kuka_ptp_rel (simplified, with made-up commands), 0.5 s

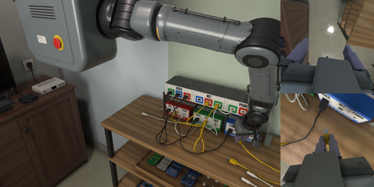R joints 59 82 -109 87 -20 12 56, 371 -530 72, 31 26 -91, 65 -76 0, 14. L joints 130 72 -128 128 -84 10 142, 360 370 359, 0 0 -100, 0 -100 0, 94. Torso joints 560. Base. Camera -471 -667 704, 69 55 -46, 60 -80 -5

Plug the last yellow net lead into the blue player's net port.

R: PTP_REL {A1 -2.46, A2 0.06, A3 2.37, A4 5.02, A5 3.49, A6 -12.47, A7 19.71}
R: GRIP(0.0)
